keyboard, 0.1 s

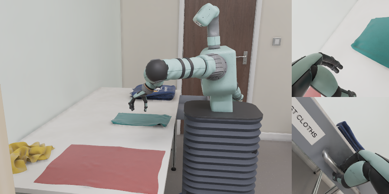R 543 641 2061, -47 87 18, -85 -50 18, 0, tips 13 36 103, 18 41 105, 4 37 102. L -37 426 1376, 0 100 0, 94 0 -33, 56, tips 13 -5 104, 18 -73 105, 3 -73 105. Base. Camera 1359, 0 25 97, 100 0 0

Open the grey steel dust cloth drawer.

R> d2 s1
